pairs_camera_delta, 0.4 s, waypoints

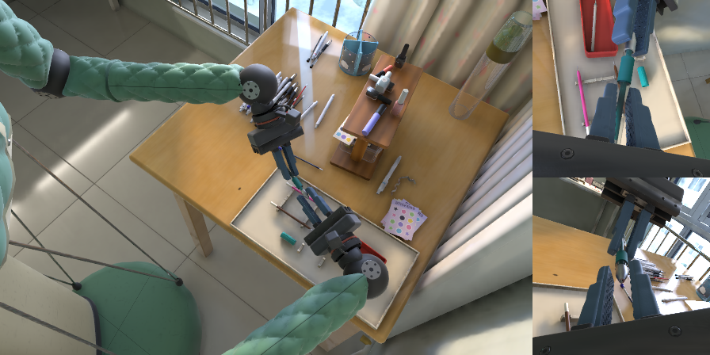R 90 42 870, -52 -74 43, 67 -66 -34, 18. L 54 -12 898, 35 88 33, -86 44 -26, 11. Base. Camera 1682, 2 -49 -87

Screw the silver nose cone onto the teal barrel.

R: position x=+0 y=+0 z=+0 rotation rx=+26.4 ry=+37.6 rz=-22.1 | L: position x=+0 y=+0 z=+0 grip=-11 | base forward=+0 left=+0 turn_left=+0.0
